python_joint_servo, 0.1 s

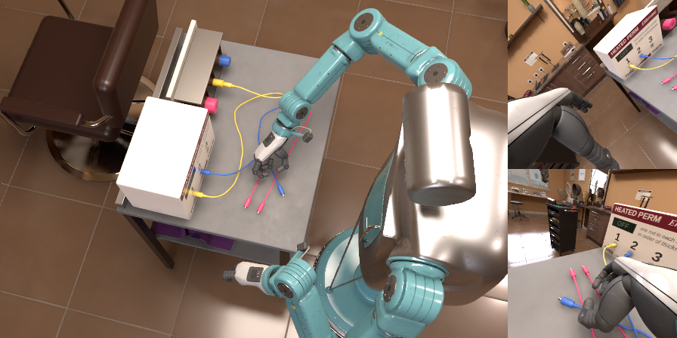R joints 57 47 -90 97 78 -23 20, 411 -102 46, -28 40 -87, 84 54 -1, 12, tips 18 28 106, 17 66 108, 6 43 74. L joints 19 30 -10 144 26 -113 32, 377 242 229, -2 0 -100, -100 0 2, 96, tips 15 12 123, 21 -106 124, 4 -106 125. Torso joints 389. Base. Camera 256 496 1655, 12 -35 -93, -97 -24 -4
right.servo_j([0.992, 0.827, -1.577, 1.698, 1.361, -0.405, 0.344])
right.gripper.move(0.012)
right.move_thumb(0.018, 0.028, 0.106)
right.move_index(0.017, 0.066, 0.108)
right.move_middle(0.006, 0.043, 0.074)
left.servo_j([0.325, 0.527, -0.171, 2.509, 0.448, -1.977, 0.562])
left.gripper.move(0.096)
left.move_thumb(0.015, 0.012, 0.123)
left.move_index(0.021, -0.106, 0.124)
left.move_middle(0.004, -0.106, 0.125)
torso.move(0.389)
base.move(0.000, 0.000, 0.000)

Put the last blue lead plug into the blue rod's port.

right.servo_j([0.980, 0.802, -1.596, 1.670, 1.404, -0.394, 0.223])
right.move_thumb(0.017, 0.027, 0.106)
right.move_index(0.017, 0.067, 0.107)
